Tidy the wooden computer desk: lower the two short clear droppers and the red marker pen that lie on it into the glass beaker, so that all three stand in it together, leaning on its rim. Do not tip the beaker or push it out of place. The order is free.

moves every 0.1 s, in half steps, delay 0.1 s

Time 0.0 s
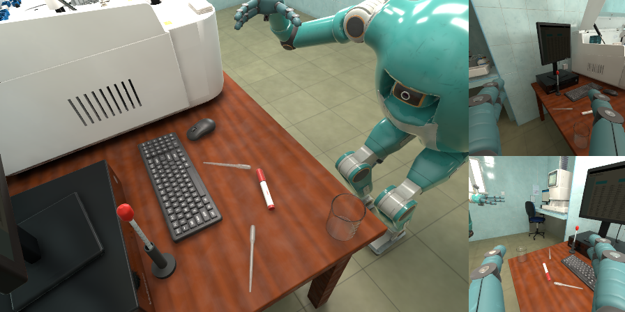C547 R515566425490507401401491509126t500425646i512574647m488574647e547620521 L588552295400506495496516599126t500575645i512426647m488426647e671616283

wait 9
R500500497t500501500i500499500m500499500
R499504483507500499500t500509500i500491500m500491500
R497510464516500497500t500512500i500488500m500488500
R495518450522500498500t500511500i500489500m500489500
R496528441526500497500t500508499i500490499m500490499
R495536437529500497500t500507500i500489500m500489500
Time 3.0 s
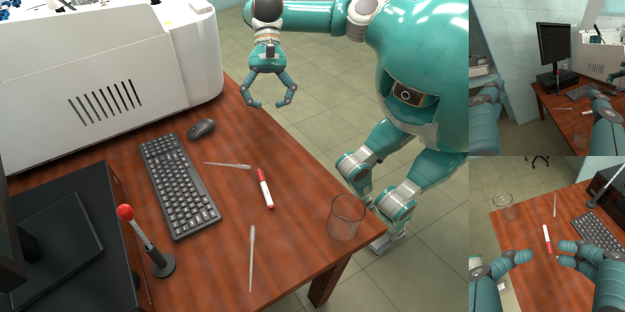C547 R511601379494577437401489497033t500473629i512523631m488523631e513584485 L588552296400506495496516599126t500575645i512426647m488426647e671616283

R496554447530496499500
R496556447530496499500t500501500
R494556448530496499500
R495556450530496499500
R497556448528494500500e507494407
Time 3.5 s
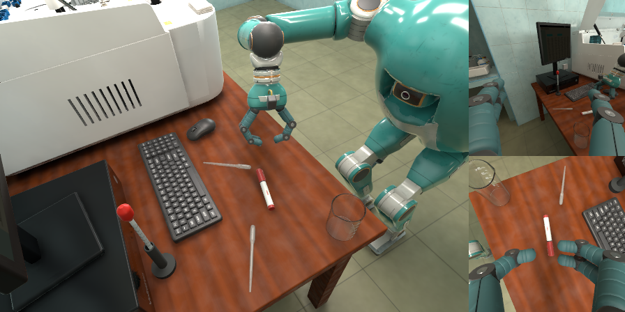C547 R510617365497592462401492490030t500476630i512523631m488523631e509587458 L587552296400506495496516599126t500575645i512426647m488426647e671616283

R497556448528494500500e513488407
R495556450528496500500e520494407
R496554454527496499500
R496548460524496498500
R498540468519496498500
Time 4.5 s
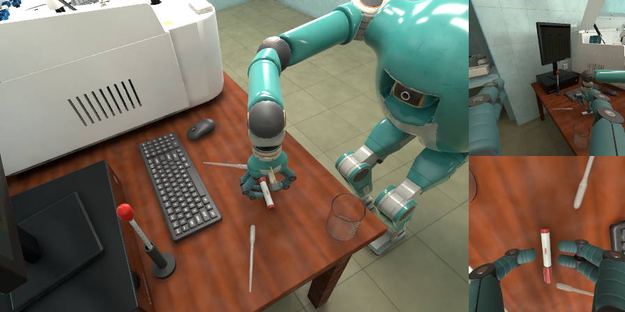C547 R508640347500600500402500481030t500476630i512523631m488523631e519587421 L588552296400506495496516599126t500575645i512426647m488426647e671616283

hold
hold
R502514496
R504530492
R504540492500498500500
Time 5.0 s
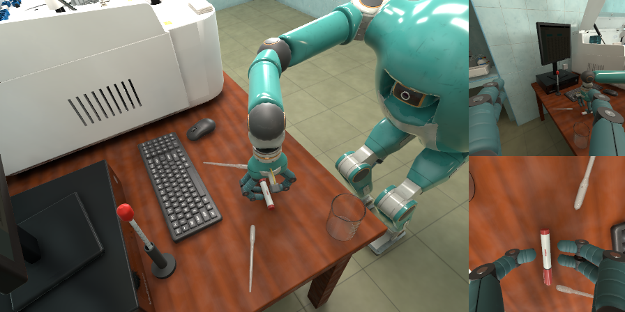C547 R509642346500600500402500481030t500476630i512523631m488523631e519587421 L588552296400506495496516599126t500575645i512426647m488426647e671616283

R502542493
R502540496
R502534499
R499524498
R500518500
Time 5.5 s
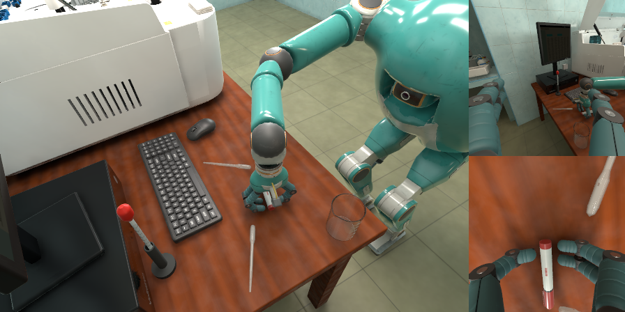C547 R509652345500600500402500480030t500476630i512523631m488523631e520593419 L588552295400506495496516599126t500575645i512426647m488426647e671616283

hold
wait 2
Rt500505500i500495500m500495500
hold
hold
Rt500503500i500495500m500495500
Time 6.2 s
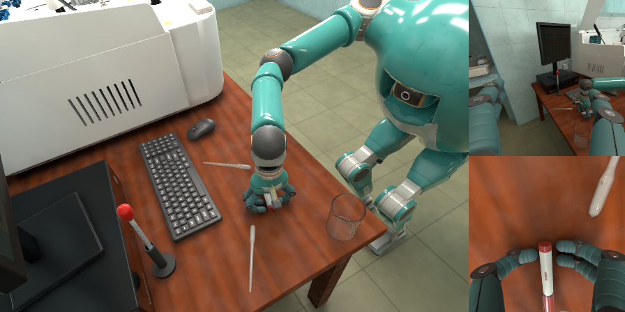C547 R509653345500600500402500480024t500479629i512520630m488520630e520594419 L588552296400506495496516599126t500575645i512426647m488426647e671616283

Ri500495500m500496500
Rt500502500m500496500
Rt500503500i500495500m500496500
Rt500504500i500496500m500496500
Rt500499500i500500501m500501500
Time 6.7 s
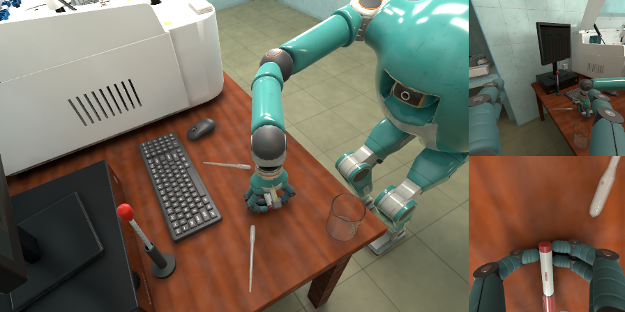C547 R509653345500600500402500480016t500482629i512514630m488515630e520594419 L588552296400506495496516599126t500575645i512426647m488426647e671616283

Rt500503498i500497499m500497499
Rt500508495i500494496m500494496
Rt500512493i500491495m500491495
R500504500
Rt500511495i500490496m500491496
hold
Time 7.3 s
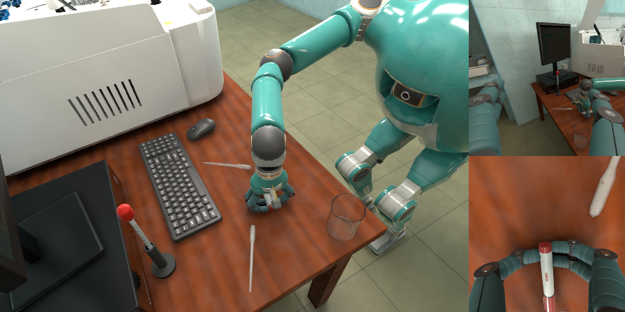C547 R509654345500600500402500480012t500484628i512513629m488513629e520594419 L588552296400506495496516599126t500575645i512426647m488426647e671616283

hold
R500492500499496496500
R500480500497492493500
R502464499493490488500
R504452499492486483500e493478511
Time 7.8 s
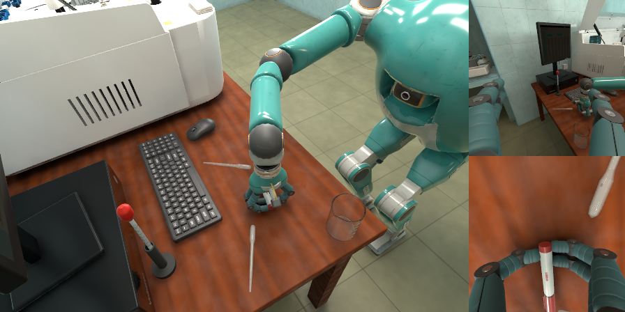C547 R509652345503600499403502477011t500484628i512512630m488513630e520594420 L587552295400506495496516599126t500575645i512426647m488426647e671616283

R507442497489482480500e493474508
R513436494487478477500
R518436493486478476500
R521436491483478475500
R525438490481478477500
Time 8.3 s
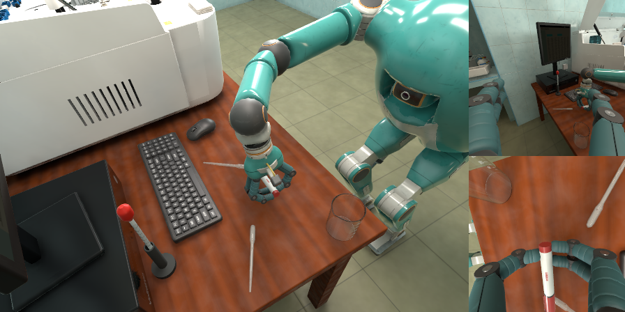C547 R513636344523597490410517460011t500484628i512512630m488513630e519589421 L588552295400506495496516599126t500575645i512426647m488426647e671616283

R528440487482480478500
R531442488481480479500
R534444485478480479500
R537448485478480479500
R540450483478480479500
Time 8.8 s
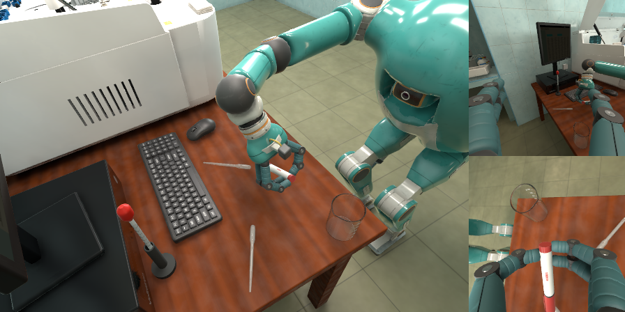C547 R521619340546587479425525439011t500484628i512512630m488513630e519586421 L588552295400506495496516599126t500575645i512426647m488426647e671616283

R542452482477482478500
R545452482475484479500
R546456481474484480500e502506496
R549460478474484480500
R552464479474486480500
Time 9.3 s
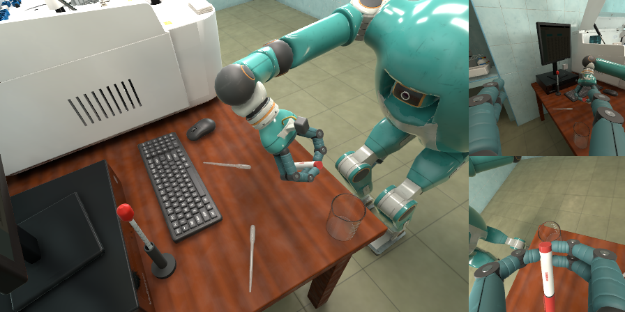C547 R534605335565570471442522422011t500484628i512512630m488513630e520588419 L587552296400506495496516599126t500575645i512426647m488426647e671616283

R554468477472486481500
R554472477472486481500
R558478476472488481500
R556488478472490484500
R552498479475492484500
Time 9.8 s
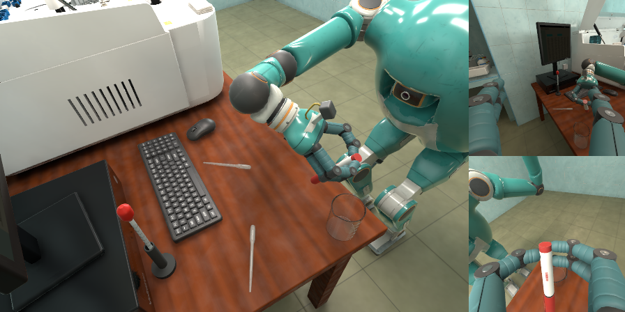C547 R547597329579550465455510411011t500484628i512512630m488513630e523595416 L588552295400506495496516599126t500575645i512426647m488426647e671616283

R542506482480494488500
R530510486485496491500
R515508493491498495500
R504502499
hold
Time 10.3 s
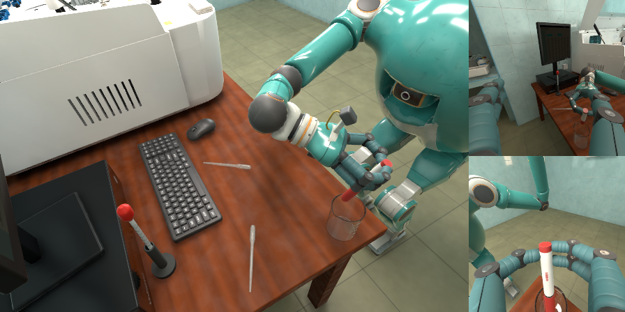C547 R559597324586533462461497408011t500484628i512512630m488513630e526604414 L588552295400506495496516599126t500575645i512426647m488426647e671616283

R500500500
R500504500
R497514500500500497500
R494528499498500494500i500490494m500490496
R492538499497500493500
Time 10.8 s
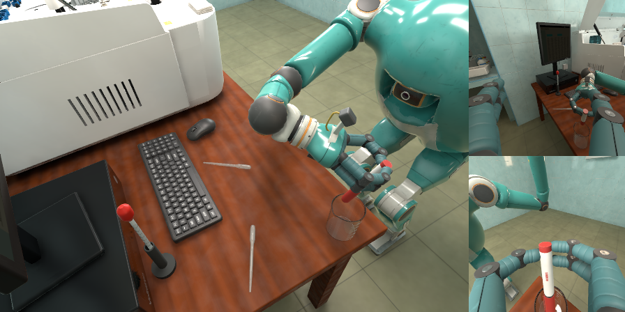C547 R559598324587532462461497408011t500484628i512512630m488513630e526605414 L588552296400506495496516599126t500575645i512426647m488426647e671616283

R492546499498500494500
R493554501498500494500
R493558501498500494500
R494556502499500496500e506524508
R497550500
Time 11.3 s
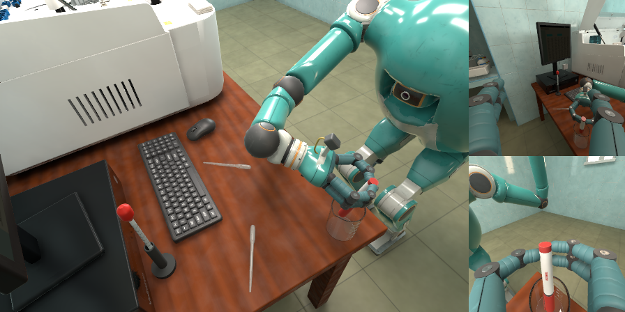C547 R557611324589526461461497408011t500484629i512512630m488513630e529614415 L588552296400506495496516599126t500575645i512426647m488426647e671616283

R499544498
R500536500500500500500
R500526500
R500518500
R500510500
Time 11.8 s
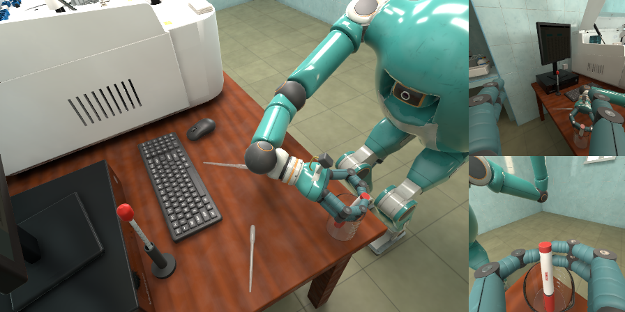C547 R557622324589525461461497408011t500484629i512512630m488512630e531618416 L587552296400506495496516599126t500575645i512426647m488426647e671616283

hold
hold
hold
hold
Rt500505497i500495497m500495497
Rt500501500i500499500m500499500
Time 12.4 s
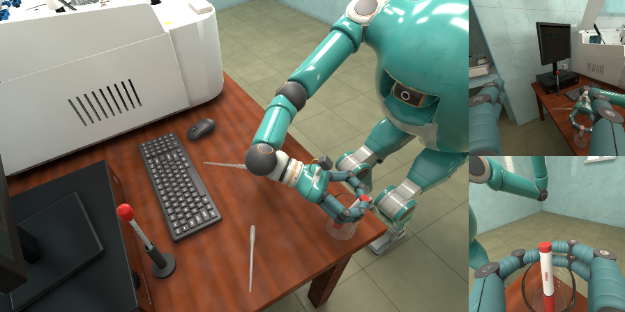C547 R557623324589525461461497408011t500484629i512512630m488512630e531618416 L588552296400506495496516599126t500575645i512426647m488426647e671616283

Rt500498500i500501500m500501500
Rt500497500i500503500m500503500
Rt500497500i500504500m500504500
Rt500493501i500509500m500509500
Rt500495500
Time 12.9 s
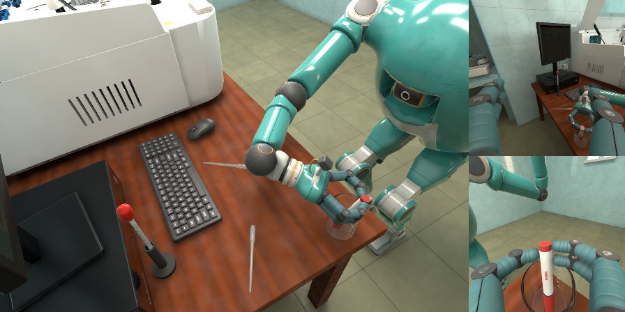C547 R557623324589525461461497408018t500480629i512516630m488516630e531618416 L588552295400506495496516599126t500575645i512426647m488426647e671616283

hold
Rm500502500
hold
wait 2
R485492510502500509500
R467484519505500516500
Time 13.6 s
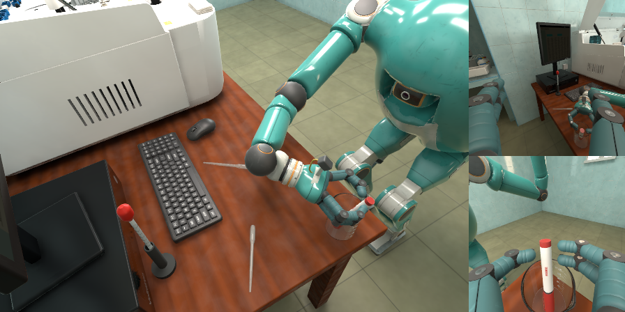C547 R557623324589525461461497408030t500476629i512523630m488522631e531618416 L588552296400506495496516599126t500575645i512426647m488426647e671616283

R451482529508500522500
R445486540510498528500
R438490547511498532500
R436496551511498532500
R437500553511498532500e466456535
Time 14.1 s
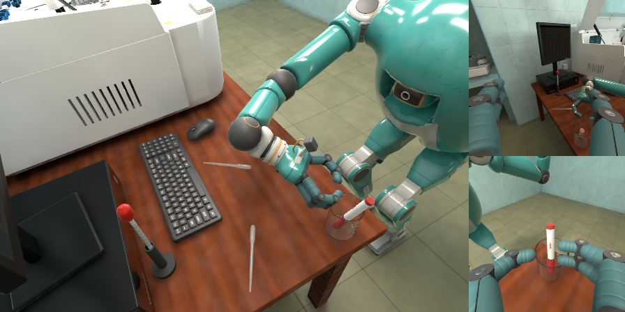C547 R543620333581547464462495408030t500476629i512523630m488522631e523609422 L588552295400506495496516599126t500575645i512426647m488426647e671616283

R440502553512498534500
R441506555512496534500
R441508555514496533500
R441512555514498533500
R443514554512498534500
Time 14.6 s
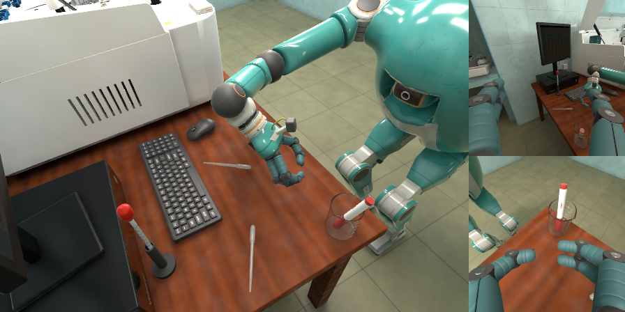C547 R528622347564571472466494406030t500476629i512523630m488522631e516599431 L588552296400506495496516599126t500575645i512426647m488426647e671616283

R444518555512496534500
R444520555514496533500
R446522554514498533500
R446524554514498533500
R447530553514496533500
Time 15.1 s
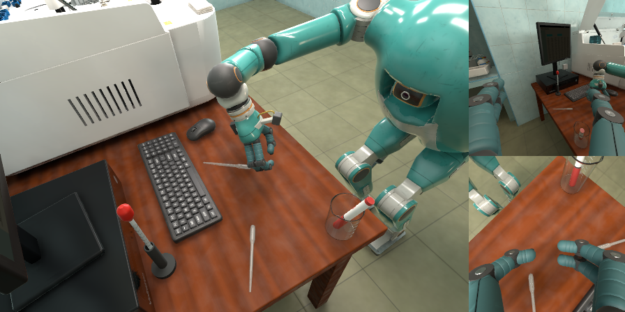C547 R510627364535592484470495405030t500476629i512523630m488522631e512594441 L588552295400506495496516599126t500575645i512426647m488426647e671616283

R451532550512496531500e492490535
R455536546513496528500e494492533
R460536540511498527500
R470534529510498522500
R478528520508498517500
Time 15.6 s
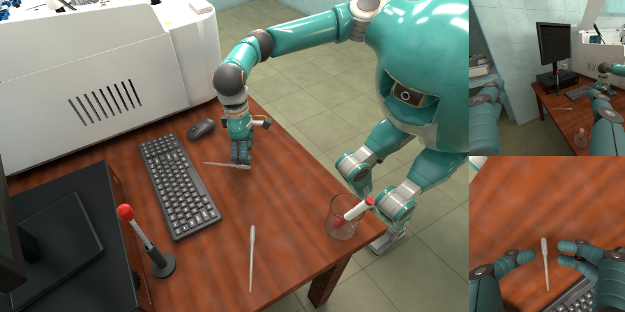C547 R496637377508600496474498403030t500476629i512523630m488522631e510593451 L588552296400506495496516599126t500575645i512426647m488426647e671616283

R490516510
R497504503501500504500
R500500500
R502500499500500500500
hold
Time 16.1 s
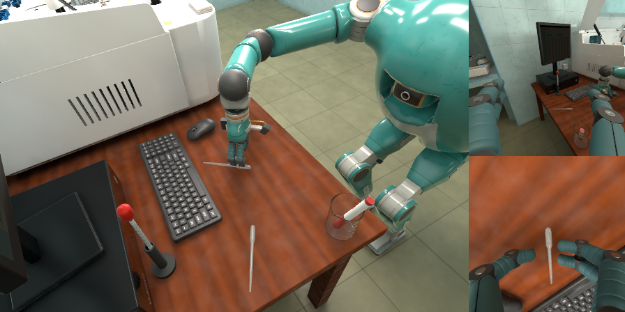C547 R492641380499600500475500403030t500476629i512523630m488522631e510594453 L588552295400506495496516599126t500575645i512426647m488426647e671616283

R500500500
R502506499
R503520495
R502532493500498500500
R502540493
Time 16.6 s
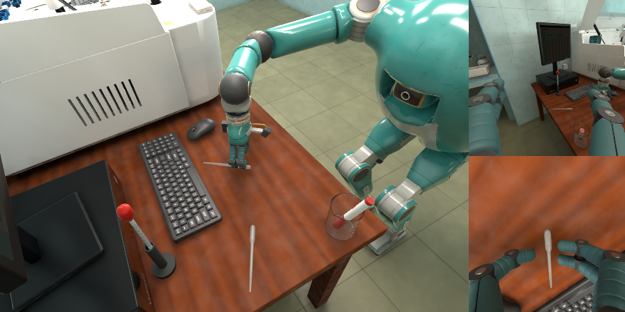C547 R493644380500600500475500403030t500476629i512523630m488522631e510595452 L588552296400506495496516599126t500575645i512426647m488426647e671616283

R502538496
R502534499
R500528500
R500520500
R500510500
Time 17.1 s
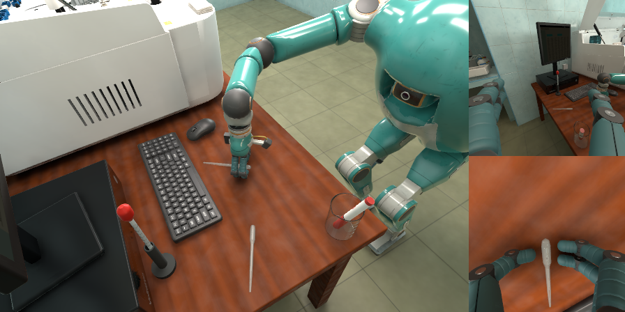C547 R493652379500600500476500403030t500476629i512523630m488522631e511599452 L588552296400506495496516599126t500575645i512426647m488426647e671616283

R500504500
hold
hold
Rt500506500i500495500m500495500
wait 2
Rt500503500i500496500m500496500
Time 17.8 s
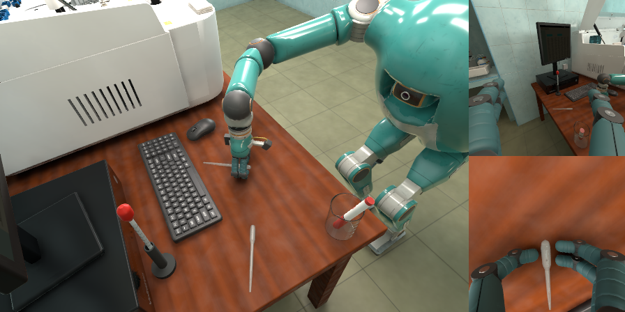C547 R493653379500600500476500403023t500480629i512520630m488519630e511600452 L588552296400506495496516599126t500575645i512426647m488426647e671616283

Rt500502501i500496501m500496501
Rt500497501i500496501m500496501
Ri500496500m500496500
Ri500495500m500495500
Ri500495500m500495500
Ri500495500m500495500
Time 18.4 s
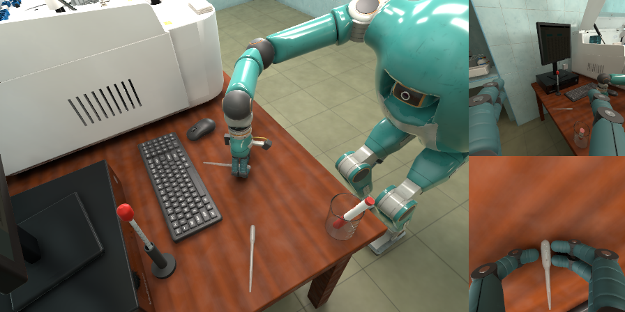C547 R493653379500600500476500403016t500480629i512513630m488513630e511600452 L588552295400506495496516599126t500575645i512426647m488426647e671616283

Ri500495500m500495500
Ri500495500m500495500
Ri500495500m500495500
Rt500504500i500500499m500500499
Rt500506498i500500499m500500499
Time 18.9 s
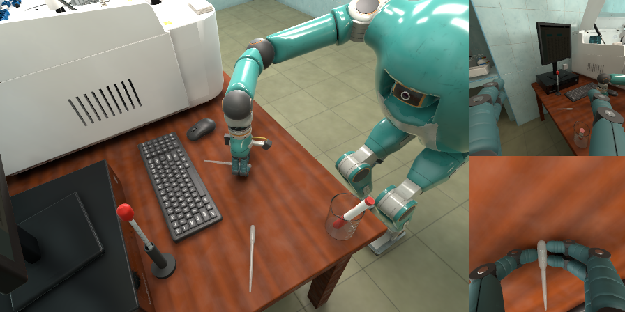C547 R493653379500600500476500403011t500479629i512507631m488507631e511600452 L588552295400506495496516599126t500575645i512426647m488426647e671616283

hold
Rt500506499i500497499m500497499
hold
hold
R502488496
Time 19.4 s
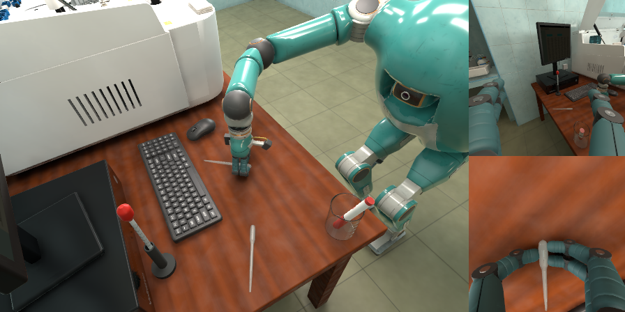C547 R493653379500600500476500403009t500482629i512508630m488507630e511600452 L588552296400506495496516599126t500575645i512426647m488426647e671616283

R505472493
R514450486500502500500
R524436476499502498500
R534428462497502490500
R542424456492504481500e501464463
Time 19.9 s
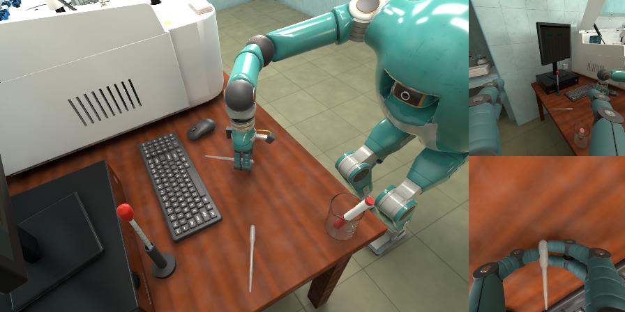C547 R496644376500600499475500403009t500482630i512508631m488508631e511596449 L588552296400506495496516599126t500575645i512426647m488426647e671616283

R545426451489504473500e504472463
R545432451488502469500e507478464
R547438450487502464500e506472467
R548440448487504464500e508474465
R550442447485504466500
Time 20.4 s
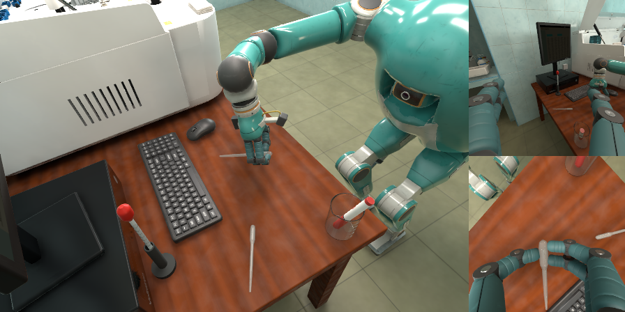C547 R509624362526596489472497404009t500482630i512508631m488508631e512588439 L587552295400506495496516599126t500575645i512426647m488426647e671616283

R551444446485502466500
R551448446487502464500
R554448446488504466500
R556450445488504466500
R554454443487502464500
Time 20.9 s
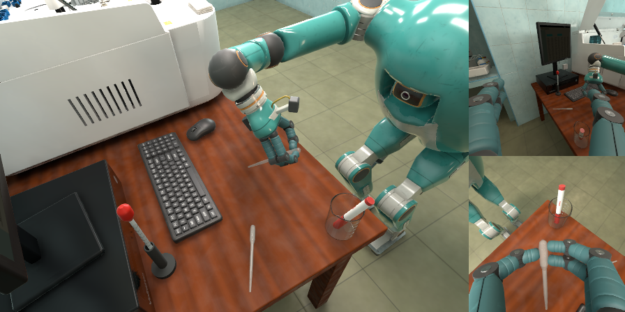C547 R525608347555580477467495406009t500482630i512508631m488508631e516586427 L587552295400506495496516599126t500575645i512426647m488426647e671616283

R556458442487502464500
R559460442487502464500
R560462441488502466500
R562468440488502466500e527512463
R562476443488502466500
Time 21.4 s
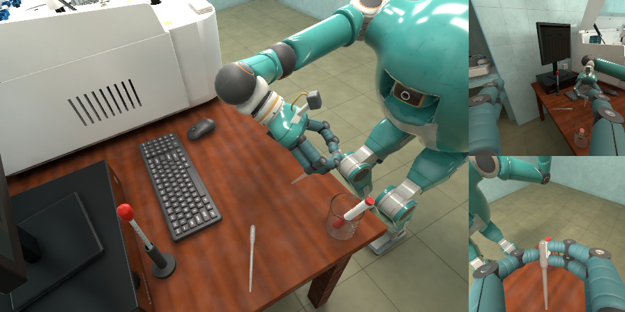C547 R541596331577555468464496407009t500482630i512508631m488508631e522589415 L588552296400506495496516599126t500575645i512426647m488426647e671616283

R555488448491502469500
R547500457493502475500
R537506470493502482500
R519506485495502491500
R505502496
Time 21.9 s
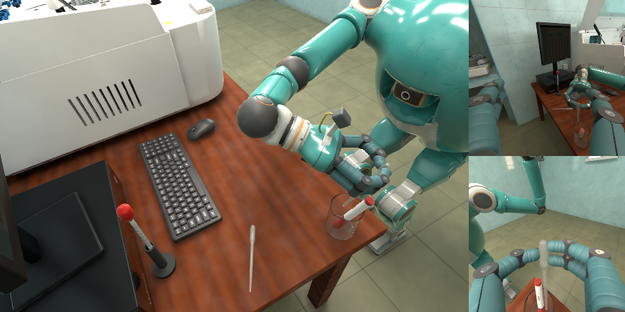C547 R556592318588530463462498408009t500482630i512508631m488508631e529595407 L588552295400506495496516599126t500575645i512426647m488426647e671616283

hold
R500502500500500500500
R498504501
R494512502499500498500
R489524506497500497500
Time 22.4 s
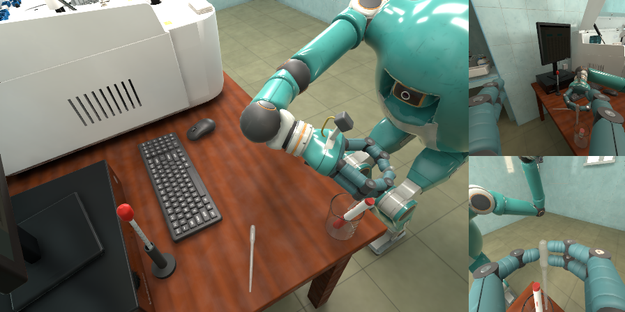C547 R557593317588529462462498408009t500482630i512508631m488508631e530596407 L588552295400506495496516599126t500575645i512426647m488426647e671616283

R485536507499500496500
R485544507498500494500
R487554506498500494500
R489558506499500496500
R493556503
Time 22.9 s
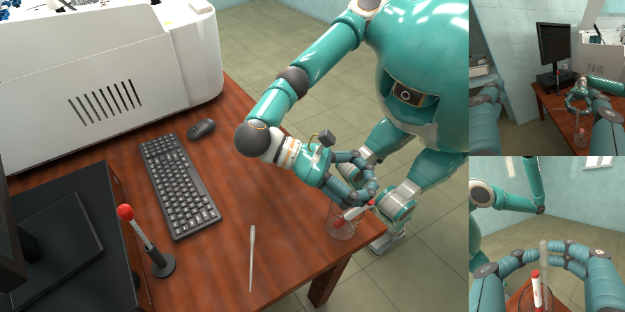C547 R553603319589524462461497408009t500482630i512508631m488508631e530603409 L588552296400506495496516599126t500575645i512426647m488426647e671616283

R494552502499500498500
R498544501
R500536500
R500526500
R500520500
